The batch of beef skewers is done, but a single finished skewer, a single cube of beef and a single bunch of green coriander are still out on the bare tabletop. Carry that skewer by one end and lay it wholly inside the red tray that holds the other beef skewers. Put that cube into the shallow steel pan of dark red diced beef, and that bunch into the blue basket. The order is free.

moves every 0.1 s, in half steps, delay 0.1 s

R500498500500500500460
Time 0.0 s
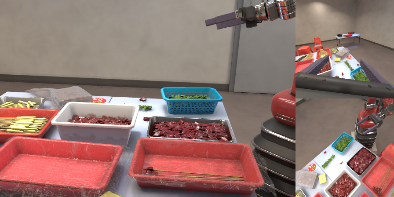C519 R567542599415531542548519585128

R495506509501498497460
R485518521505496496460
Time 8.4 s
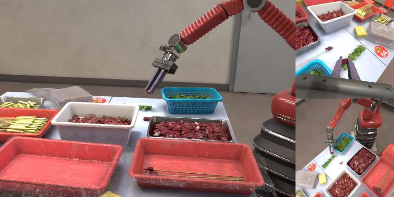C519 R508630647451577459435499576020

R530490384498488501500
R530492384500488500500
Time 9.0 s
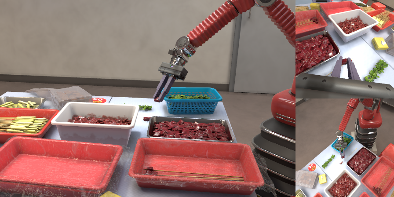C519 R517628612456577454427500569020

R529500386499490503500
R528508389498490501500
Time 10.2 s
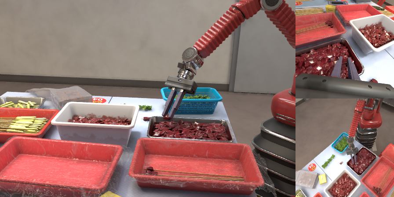C519 R526636580461576449420500561020

R500534500
R500522500500500500524
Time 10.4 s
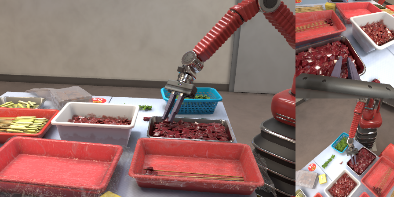C519 R526640580461576449420500561020

hold
hold
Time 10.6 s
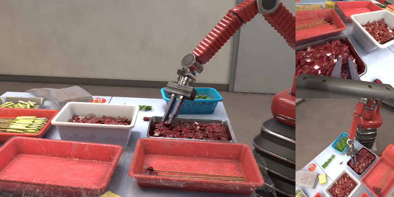C519 R526642580461576449420500561021

hold
hold
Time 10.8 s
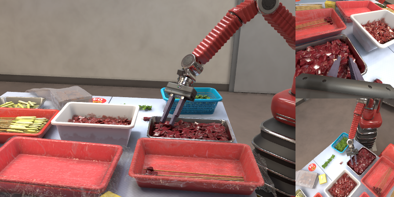C519 R526642580461576449420500561038

hold
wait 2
R497482508501502502500
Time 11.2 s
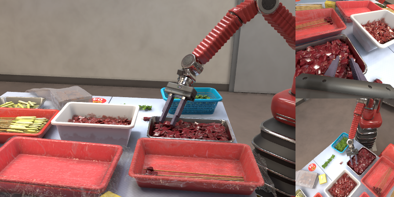C519 R526642580461577449420500561044

R491466519503504501529
R474456543503514501500
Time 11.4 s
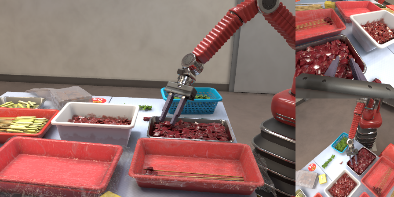C519 R525640581460576449421500561044

R460458566502524499500
R453470584499532498500
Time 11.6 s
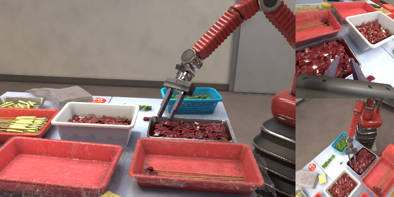C519 R522636586457577452424499566045

R449484590499536498500
R446496596499538498500
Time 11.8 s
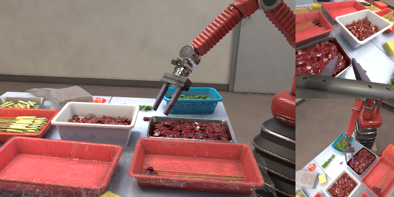C519 R517634595453577457433500574062

R446502596501538497500
R445506598502536499500
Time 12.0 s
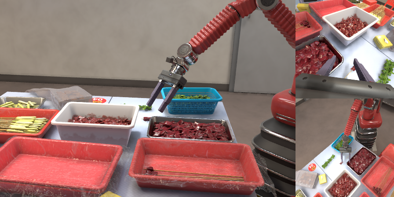C519 R512634604448577463443501582073

R444504599501534502500
R444504601501532502500
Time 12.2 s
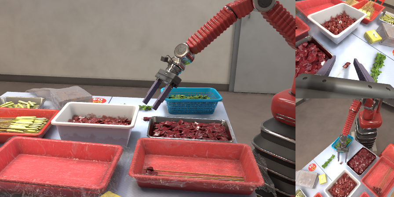C519 R506635614445578470453500588073

R444504601501530502500
R444506599502528504500
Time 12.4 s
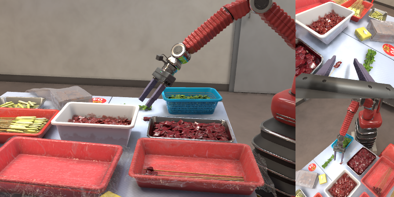C519 R500635624442578477463500593073

R445510598500528504500
R449516592499526503500
